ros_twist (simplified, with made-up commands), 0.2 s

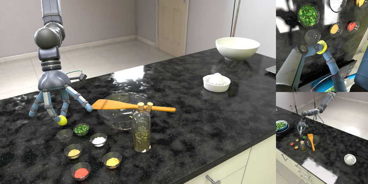R 620 -151 100, 41 -10 -91, 61 -71 36, 9, tips 0 -12 147, 115 0 128, 0 13 148, -116 0 128. Base. Camera 1274 -208 512, -77 41 -48, 49 87 -3

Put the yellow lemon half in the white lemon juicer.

twist: {linear: {x: -0.025, y: 0.126, z: 0.130}, angular: {x: -0.05, y: -0.48, z: 0.09}}
gripper: {position: 0.000}
thumb: {thumb_x: 0.000, thumb_y: 0.000, thumb_z: 0.000}
index: {index_x: 0.000, index_y: 0.000, index_z: 0.000}
middle: {middle_x: 0.000, middle_y: 0.000, middle_z: 0.000}
ring: {ring_x: 0.000, ring_y: 0.000, ring_z: 0.000}
cmd_vel: {linear: {x: 0.000, y: 0.000}, angular: {z: 0.00}}
